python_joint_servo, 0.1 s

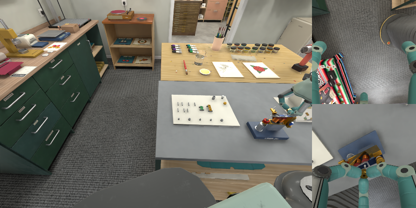R joints 62 101 -62 88 130 -110 -168, 279 -666 153, 0 0 -100, -98 -21 0, 11, tips 0 -14 132, 12 6 132, -12 6 132. L joints 3 135 5 99 -79 109 -115, 336 442 398, 0 0 -100, 0 -100 0, 142, tips 0 82 147, 71 -41 147, -71 -41 147. Torso joints 407. Base. Head -18 45. Camera 100 -26 565, 67 -22 -71, -31 -95 0
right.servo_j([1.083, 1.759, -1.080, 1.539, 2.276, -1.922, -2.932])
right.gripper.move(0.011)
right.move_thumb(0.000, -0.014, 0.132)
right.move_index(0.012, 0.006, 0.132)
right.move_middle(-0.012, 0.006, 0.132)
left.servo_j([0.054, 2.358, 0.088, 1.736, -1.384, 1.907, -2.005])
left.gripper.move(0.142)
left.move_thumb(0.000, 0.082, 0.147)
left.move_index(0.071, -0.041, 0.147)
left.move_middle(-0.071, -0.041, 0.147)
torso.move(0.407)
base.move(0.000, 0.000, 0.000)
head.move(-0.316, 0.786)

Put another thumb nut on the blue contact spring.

right.servo_j([1.081, 1.761, -1.101, 1.545, 2.261, -1.889, -2.946])
right.gripper.move(0.000)
right.move_thumb(0.000, -0.011, 0.131)
right.move_index(0.008, 0.004, 0.130)
right.move_middle(-0.008, 0.004, 0.130)
head.move(-0.314, 0.786)
